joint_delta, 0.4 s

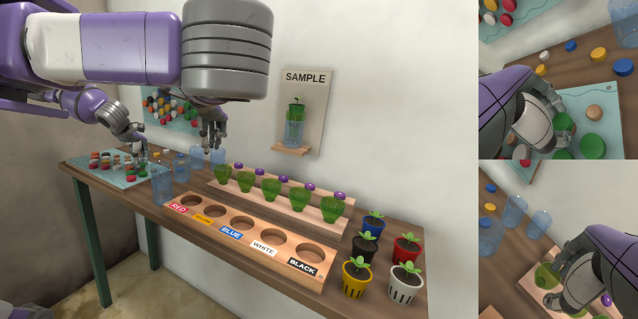R joints 97 95 -79 135 -122 57 -130, 409 -327 968, 0 -1 -100, 100 0 0, 32, tips 15 23 124, 23 71 126, 6 70 125, -10 40 66. L joints 101 14 -103 107 36 -93 113, 465 -27 846, 0 0 -100, -97 -26 0, 25, tips 16 -28 124, 24 -67 125, 6 -68 125, -10 -42 56. Torso joints 430. Base. Camera -195 -610 1189, 89 29 -36, 32 -95 4

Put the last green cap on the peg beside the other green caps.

R500500500500500500500501t500500500i500500500r500500500 L485496492484484512501503t500501500i500499500m500499500r500501500 B500500500
